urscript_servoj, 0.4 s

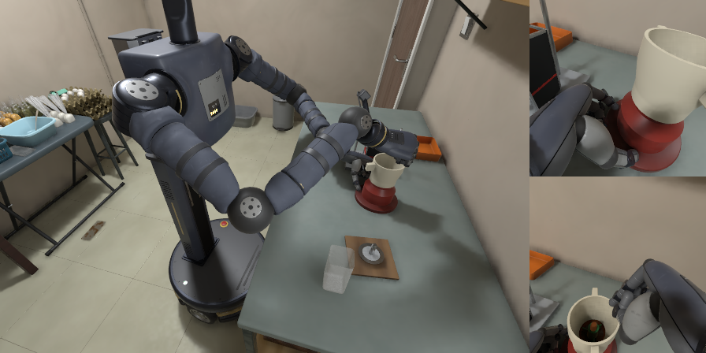R joints 62 15 -58 90 31 -61 65, 647 69 1018, 18 48 -86, 97 8 24, 0, tips 21 44 80, 18 48 125, 6 44 75, -10 40 66, -22 39 60. L joints 41 42 -68 103 2 -56 129, 606 132 845, 45 -55 -70, -78 -62 -1, 47, tips 17 -4 124, 16 -88 126, 6 -43 73, -10 -41 65, -21 -40 59. Torso joints 694. Base. Camera 518 -604 1428, -29 71 -64, 93 37 -2
servoj([1.0738, 0.2615, -1.0092, 1.5649, 0.5461, -1.0675, 1.1343]) # right
rq_move(255) # right
set_thumb([0.021, 0.044, 0.080]) # right
set_index([0.018, 0.048, 0.125]) # right
set_middle([0.006, 0.044, 0.075]) # right
set_ring([-0.010, 0.040, 0.066]) # right
set_little([-0.022, 0.039, 0.060]) # right
servoj([0.7231, 0.7248, -1.1860, 1.8039, 0.0271, -0.9789, 2.2540]) # left
rq_move(130) # left
set_thumb([0.017, -0.004, 0.124]) # left
set_index([0.016, -0.088, 0.126]) # left
set_middle([0.006, -0.043, 0.073]) # left
set_ring([-0.010, -0.041, 0.065]) # left
set_little([-0.021, -0.040, 0.059]) # left
set_torso([0.694])
set_base([0.000, 0.000, 0.0000])

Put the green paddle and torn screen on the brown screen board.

servoj([1.0110, 0.2481, -0.9538, 1.6666, 0.4264, -1.2523, 1.4364]) # right
set_thumb([0.021, 0.044, 0.081]) # right
set_index([0.018, 0.047, 0.125]) # right
servoj([0.7206, 0.7121, -1.1916, 1.7835, 0.0292, -0.9767, 2.2537]) # left
rq_move(134) # left
set_thumb([0.015, -0.005, 0.124]) # left
set_index([0.015, -0.088, 0.126]) # left
set_middle([0.006, -0.044, 0.073]) # left
set_base([0.000, 0.000, 0.0003])
